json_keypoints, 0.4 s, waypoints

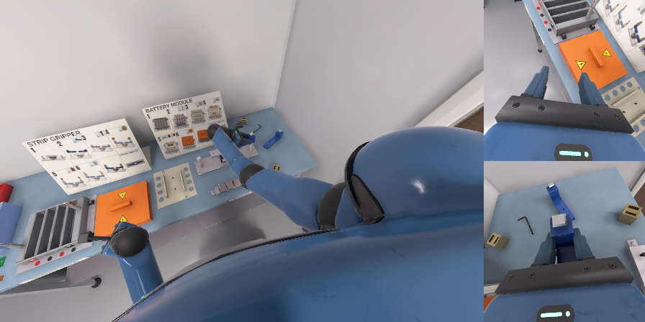R 637 -311 116, -1 -81 -58, -100 2 0, 36. L 365 352 180, 43 61 -67, 82 -57 0, 59. Base. Camera 95 -29 809, 51 -22 -83, -41 -91 0
{"right": {"points": [638.5, -213.3, 186.0, 664.6, -311.1, 115.9, 608.9, -310.0, 115.7]}, "left": {"points": [313.5, 279.2, 260.7, 397.1, 329.4, 180.3, 332.2, 374.6, 180.0]}, "base": [0.0, 0.0, 0.000]}

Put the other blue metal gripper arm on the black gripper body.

{"right": {"points": [638.6, -213.8, 186.5, 671.4, -311.0, 115.1, 601.7, -309.6, 115.3]}, "left": {"points": [313.3, 279.2, 260.8, 396.9, 329.4, 180.5, 332.0, 374.7, 180.1]}}
